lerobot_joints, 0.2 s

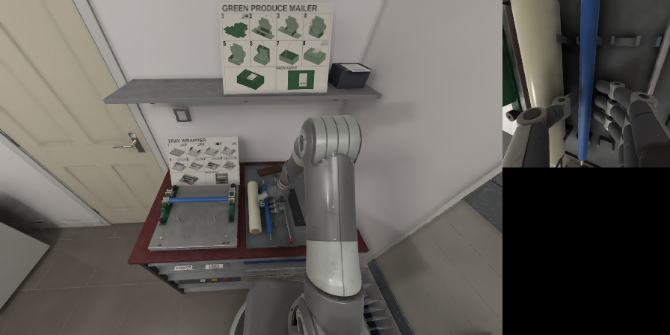R joints -9 37 -6 112 28 46 41, 545 128 37, -5 34 -94, 13 -93 -34, 30, tips 0 -28 176, 30 25 178, 0 26 178, -30 26 178. Torso joints 763. Base. Camera 22 165 816, 72 7 -69, 10 -99 0
{"j1.pos": -9.2, "j2.pos": 37.0, "j3.pos": -6.3, "j4.pos": 112.3, "j5.pos": 27.5, "j6.pos": 45.7, "j7.pos": 41.2, "grip.pos": 20, "thumb_x.pos": 0.0, "thumb_y.pos": -27.8, "thumb_z.pos": 176.0, "index_x.pos": 30.3, "index_y.pos": 25.2, "index_z.pos": 177.8, "middle_x.pos": 0.0, "middle_y.pos": 25.9, "middle_z.pos": 178.3, "ring_x.pos": -30.3, "ring_y.pos": 26.0, "ring_z.pos": 177.8, "t1.pos": 762.8, "forward.pos": 0.0, "left.pos": 0.0, "turn_left.pos": 0.0}

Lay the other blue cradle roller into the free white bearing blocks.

{"j1.pos": -9.2, "j2.pos": 37.0, "j3.pos": -6.3, "j4.pos": 112.4, "j5.pos": 27.6, "j6.pos": 45.6, "j7.pos": 41.2, "grip.pos": 16, "thumb_x.pos": 0.0, "thumb_y.pos": -23.8, "thumb_z.pos": 176.0, "index_x.pos": 30.3, "index_y.pos": 22.2, "index_z.pos": 177.8, "middle_x.pos": 0.0, "middle_y.pos": 20.9, "middle_z.pos": 178.3, "ring_x.pos": -30.3, "ring_y.pos": 22.0, "ring_z.pos": 177.8, "t1.pos": 762.9, "forward.pos": 0.0, "left.pos": 0.0, "turn_left.pos": 0.0}
